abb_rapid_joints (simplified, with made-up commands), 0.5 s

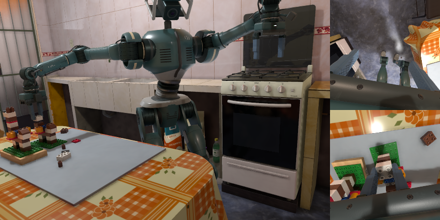R joints 89 142 -104 85 -87 76 -97, -46 -689 143, 0 1 -100, -63 78 1, 30. L joints 116 37 -102 81 -70 98 -137, 515 213 374, 0 0 -100, 0 -100 0, 110. Torso joints 391. Base. Camera 1267 -522 411, -91 35 -23, 37 93 -6
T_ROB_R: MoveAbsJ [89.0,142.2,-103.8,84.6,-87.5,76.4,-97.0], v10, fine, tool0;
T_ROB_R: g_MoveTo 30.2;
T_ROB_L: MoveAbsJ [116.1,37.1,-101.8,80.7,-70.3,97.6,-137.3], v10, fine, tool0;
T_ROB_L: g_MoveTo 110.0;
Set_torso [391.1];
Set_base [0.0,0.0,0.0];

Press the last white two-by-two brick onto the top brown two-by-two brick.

T_ROB_R: MoveAbsJ [89.8,141.9,-105.3,84.3,-87.9,75.2,-96.8], v20, fine, tool0;
T_ROB_R: g_MoveTo 0.0;
